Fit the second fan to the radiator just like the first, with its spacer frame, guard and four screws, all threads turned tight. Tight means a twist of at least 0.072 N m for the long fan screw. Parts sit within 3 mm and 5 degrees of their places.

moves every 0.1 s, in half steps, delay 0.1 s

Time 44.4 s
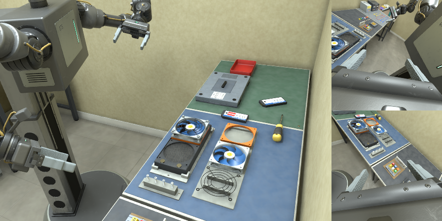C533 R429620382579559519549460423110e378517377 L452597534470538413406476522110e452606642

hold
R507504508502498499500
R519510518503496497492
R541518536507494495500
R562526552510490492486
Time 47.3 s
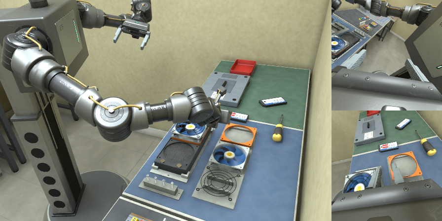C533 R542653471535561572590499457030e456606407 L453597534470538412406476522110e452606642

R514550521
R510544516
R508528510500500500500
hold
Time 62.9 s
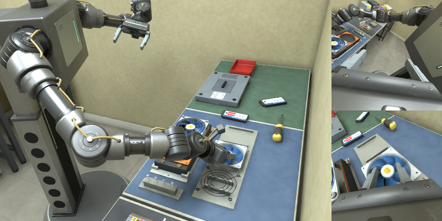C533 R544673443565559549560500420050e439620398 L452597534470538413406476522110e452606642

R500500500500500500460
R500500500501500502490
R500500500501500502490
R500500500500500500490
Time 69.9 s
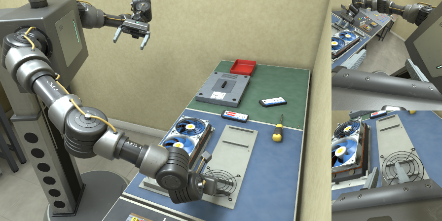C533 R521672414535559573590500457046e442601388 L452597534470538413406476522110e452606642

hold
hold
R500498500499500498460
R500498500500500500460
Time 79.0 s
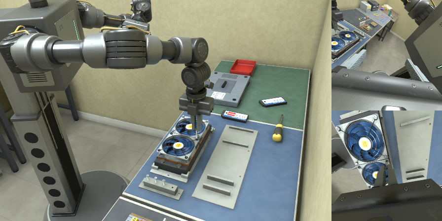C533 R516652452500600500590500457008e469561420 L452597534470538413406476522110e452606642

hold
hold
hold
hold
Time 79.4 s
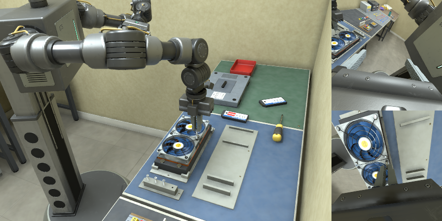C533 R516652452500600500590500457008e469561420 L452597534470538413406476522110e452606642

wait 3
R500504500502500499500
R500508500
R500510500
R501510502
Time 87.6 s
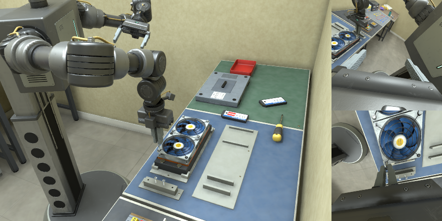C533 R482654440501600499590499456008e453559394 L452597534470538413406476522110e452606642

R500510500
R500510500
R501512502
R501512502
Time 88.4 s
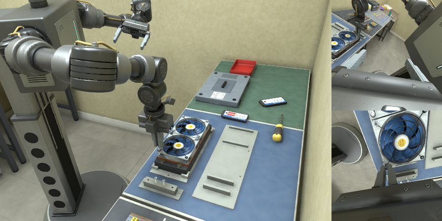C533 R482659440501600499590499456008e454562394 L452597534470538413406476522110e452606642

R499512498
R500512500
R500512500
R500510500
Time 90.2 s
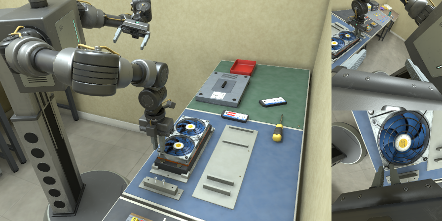C533 R482662440501600499590499456017e454564395 L452597534470538413406476522110e452606642

R499472485
R498478458
R496490429503500501500
R495498404
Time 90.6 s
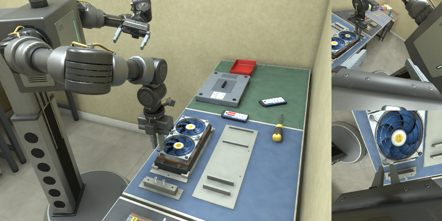C533 R481658435501600499590499456017e452562392 L452597534470538412406476522110e452606642

R493508398
R489526410
R486540433
R489546459
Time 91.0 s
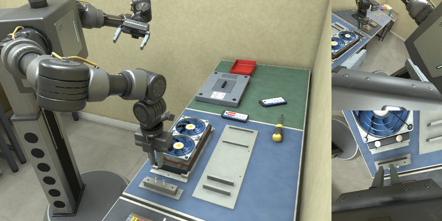C533 R480661416500600500590500456017e440564381 L452597533470538413406476522110e452606642

R494542479e497514497
R495534493e503514501
R499522498e503510501
hold
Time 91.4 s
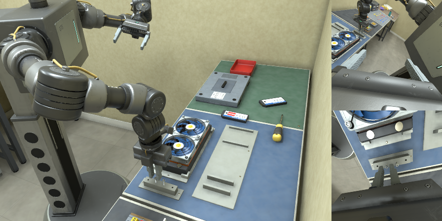C533 R479669412500600500590500456017e438567379 L452597534470538413406476522110e452606642

R500504500
hold
hold
R500500500500500500483
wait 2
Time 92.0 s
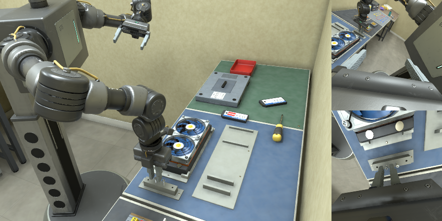C533 R479670412500600500590500456017e438568379 L452597534470538413406476522110e452606642

hold
hold
hold
R498484501
R501466502
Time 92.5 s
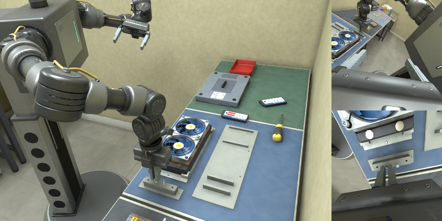C533 R479670412500600500590500456008e438568379 L452597534470538413406476522110e452606642

R501452504
R503446509
R512438528
R523434547
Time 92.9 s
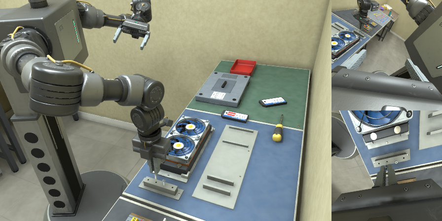C533 R479660414501600500590500456008e437564378 L452597534470538413406476522110e452606642

R529442573
R530456595501498502500e562466560
R530476611
R528494613
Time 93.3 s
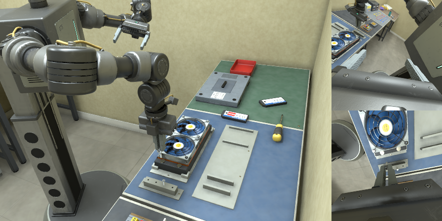C533 R485650429500600500590500457008e445558386 L452597534470538413406476522110e452606642

R527502616
R527504616
R526502607
R521502592
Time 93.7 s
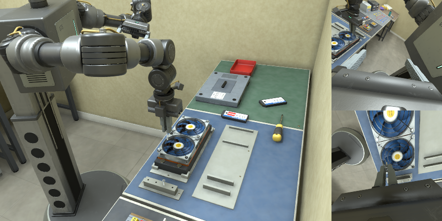C533 R490650452499600500590501457008e459557402 L452597534470538413406476522110e452606642

R514508563
R508516533
R502514510
hold
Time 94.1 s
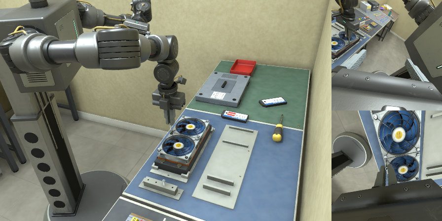C533 R493652463499600500590501457008e466559414 L452597534470538412406476522110e452606642

R500500500
hold
hold
hold
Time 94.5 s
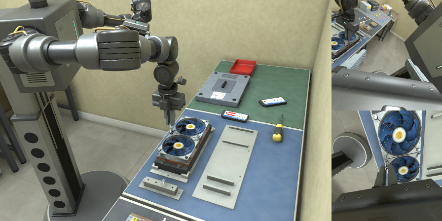C533 R493652464500600501590501457008e466559414 L452597534470538413406476522110e452606642

hold
hold
R500502500499500498500
R501504502499500496500
R501508502499500496500
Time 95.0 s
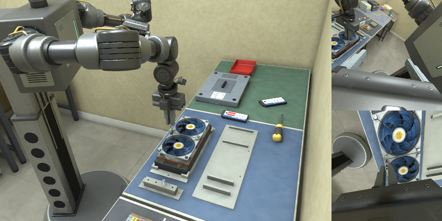C533 R493653463500600500590500457008e466559414 L452597534470538413406476522110e452606642

R501510502e502496506
R500512500e502498506
R499510498e501502504
R500512500e501512496
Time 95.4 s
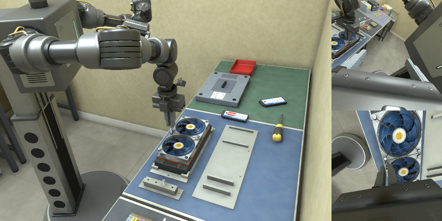C533 R493655464502600500590498457008e467559415 L452597534470538413406476522110e452606642

R500512500e501512497
R500512500
R498512501
R498512501
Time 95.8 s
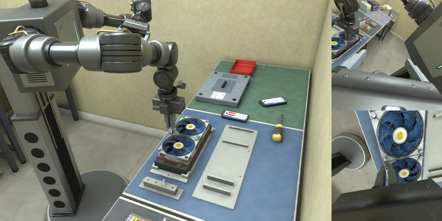C533 R493657464502600500590499457008e467561415 L452597534470538413406476522110e452606642

R500510500
R500510500
R499512498
R499512498
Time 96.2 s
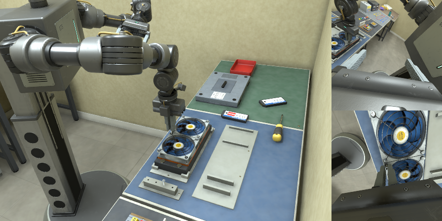C533 R493659464502600500590499457008e467563415 L452597534470538413406476522110e452606642

R500512500
R500512500
R498512501
R500508500
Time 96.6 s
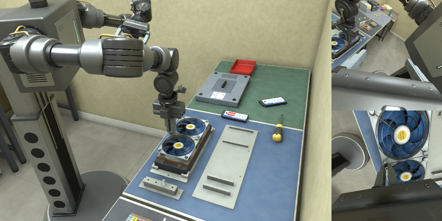C533 R493662464502600500590498457008e468565415 L452597534470538413406476522110e452606642

R500504500
R500500500
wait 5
R500498500500500500510
R500498500499500498509
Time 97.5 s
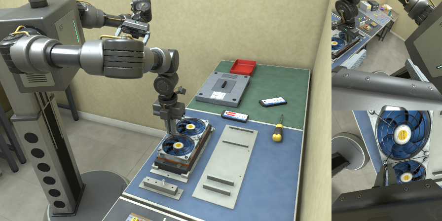C533 R493663464502600500590499457008e468565415 L452597534470538413406476522110e452606642

hold
hold
hold
R499492498
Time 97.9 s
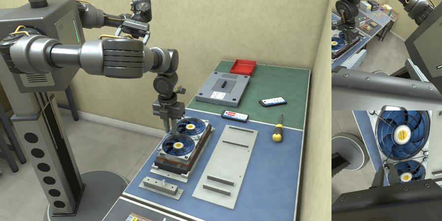C533 R493662464502600500590498457017e468565415 L452597534470538413406476522110e452606642

R499476496
R496472476
R493480447501500502500
R490492414
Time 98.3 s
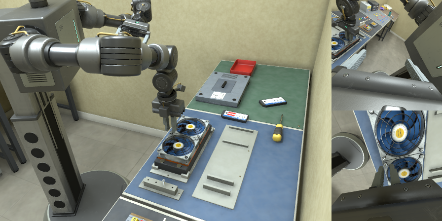C533 R492659461502600499590498457017e467563414 L452597534470538412406476522110e452606642

R489498393
R487500383
R487500381
R487498381e438494429
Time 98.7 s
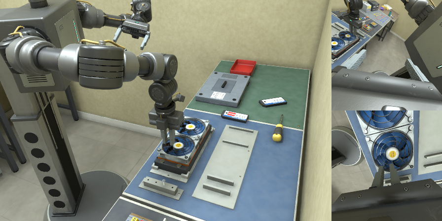C533 R490658440502600500590499457017e457562398 L452597533470538413406476522110e452606642

R487500381499500503500
R486510390
R482528404
R484540431
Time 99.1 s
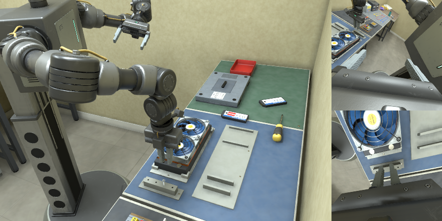C533 R488659417501600500590500457017e445562385 L452597534470538412406476522110e452606642

R487546458
R493542481
R496534495
R500520500
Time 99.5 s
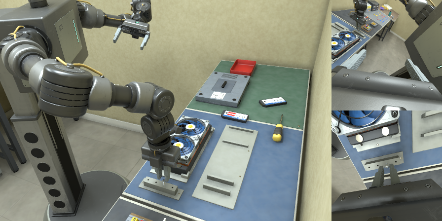C533 R485668409500600500590500457017e441567381 L452597534470538413406476522110e452606642

R500508500
hold
hold
hold
R501500502500500500483
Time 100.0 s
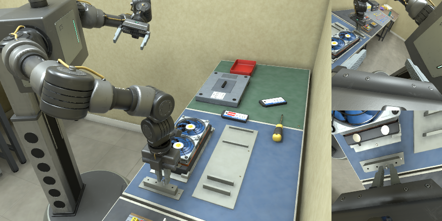C533 R485670409501600500590499457017e441569381 L452597534470538413406476522110e452606642

hold
hold
hold
hold
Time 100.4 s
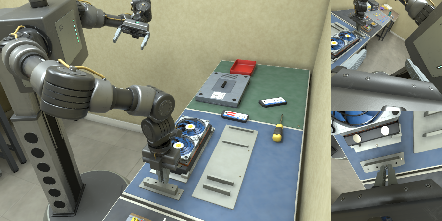C533 R485670409501600500590499457008e441569381 L452597534470538413406476522110e452606642

hold
R500484500
R500468500
R501452504
R503446509
R513440525500502500500e508460510
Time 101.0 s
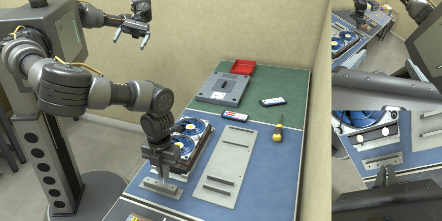C533 R485664409501600500590499457008e440566380 L452597534470538413406476522110e452606642

R523438540
R545442558
R565454568501500502500
R575476566
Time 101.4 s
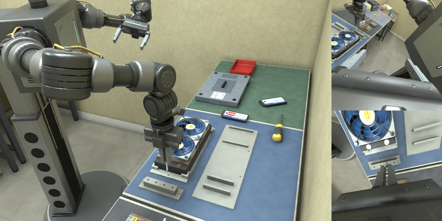C533 R490652417501600500590499456008e444559385 L452597534470538413406476522110e452606642

R574496556
R551512535
R528518518
R508514505
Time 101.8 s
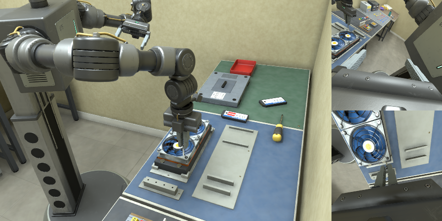C533 R504650428500600500590500456008e456558398 L453597534470538412406476522110e452606642

hold
hold
hold
hold
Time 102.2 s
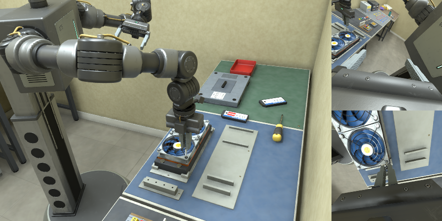C533 R505652429500600500590500456008e457559399 L452597534470538413406476522110e452606642

hold
hold
R500502500499500498500
R500504500499500496500
R500508500
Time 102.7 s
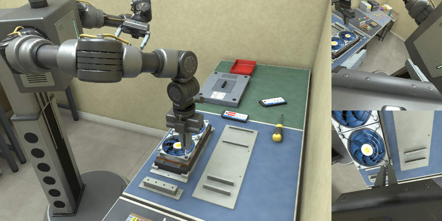C533 R505652429501600500590500456008e457559399 L452597534470538413406476522110e452606642

R500510500501500497500
R500512500
R500512500
R500512500
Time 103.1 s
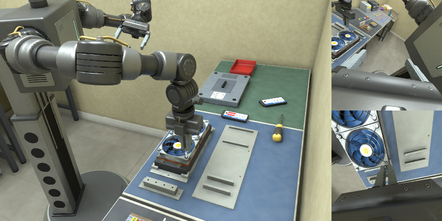C533 R505654429502600500590498456008e457560398 L452597534470538413406476522110e452606642

R500512500
R500512500
R500510500
R500510500
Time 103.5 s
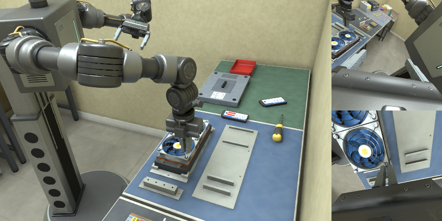C533 R505657429502600500590498456008e457562398 L452597534470538413406476522110e452606642

R500512500
R500512500
R500512500
R500510500
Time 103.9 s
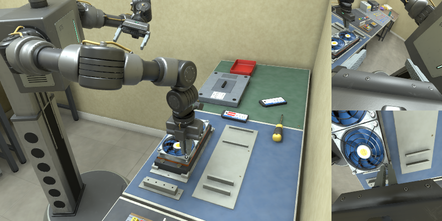C533 R505659429502600500590498456008e457563398 L452597534470538413406476522110e452606642

R498512501
R500510500
R500512500
R500508500
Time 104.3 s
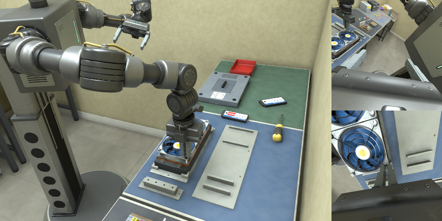C533 R505661429502600500590498456008e458565399 L452597534470538413406476522110e452606642

hold
R500500500
hold
hold
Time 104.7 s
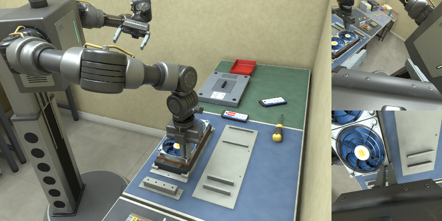C533 R505662429502600500590498456008e458565399 L452597534470538413406476522110e452606642

hold
hold
hold
R500500500500500500510
R500500500500500500509
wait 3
R500490500
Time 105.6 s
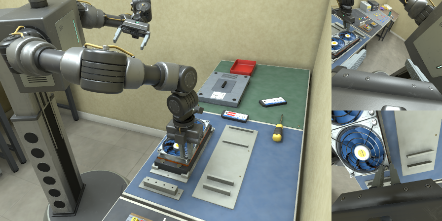C533 R505662429502600500590498456017e458565399 L452597534470538413406476522110e452606642

R500476500
R499458498
R496446495500500500507
R495430491
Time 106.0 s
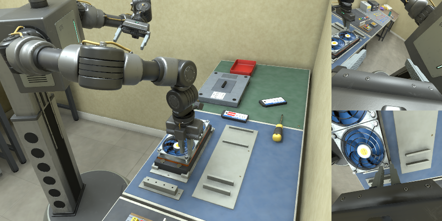C533 R505657428502600500590498456017e457563398 L452597534470538413406476522110e452606642

R493414488500500500511
R493404486
R491406486e480432497
R493422488e481436501
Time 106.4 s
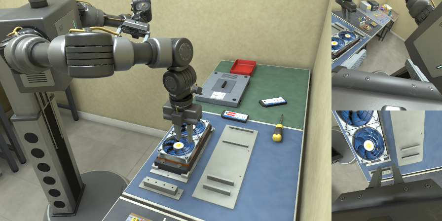C533 R504640426503600500590498456028e453554395 L452597534470538413406476522110e452606642

R497446491e489456504
R498472494
R501488497501500502503
R499498498
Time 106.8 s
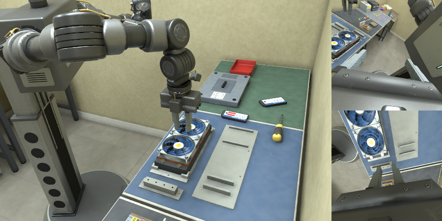C533 R503630424503600500590498456028e450544395 L452597534470538412406476522110e452606642

hold
hold
hold
hold
